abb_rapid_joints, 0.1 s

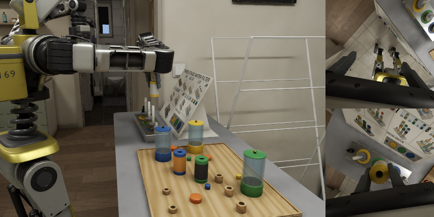R joints 86 26 -75 89 -106 94 50, 530 -92 216, 25 4 -97, 17 -99 0, 40. L joints 135 50 -100 118 127 -98 68, 320 180 361, 0 0 -100, 0 -100 0, 110. Torso joints 478. Base. Camera -294 -958 414, 69 68 -25, 70 -71 0
T_ROB_R: MoveAbsJ [85.6,26.3,-75.0,88.7,-106.1,93.6,49.8], vmax, fine, tool0;
T_ROB_R: g_MoveTo 39.5;
T_ROB_L: MoveAbsJ [134.9,49.6,-100.2,117.6,126.8,-98.4,68.1], vmax, fine, tool0;
T_ROB_L: g_MoveTo 110.0;
Set_torso [477.7];
Set_base [0.0,0.0,0.0];

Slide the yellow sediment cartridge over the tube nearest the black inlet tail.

T_ROB_R: MoveAbsJ [86.2,20.3,-75.5,81.9,-105.5,91.5,40.5], vmax, fine, tool0;
T_ROB_R: g_MoveTo 34.0;
T_ROB_L: MoveAbsJ [134.9,49.7,-100.2,117.6,126.8,-98.4,68.1], vmax, fine, tool0;
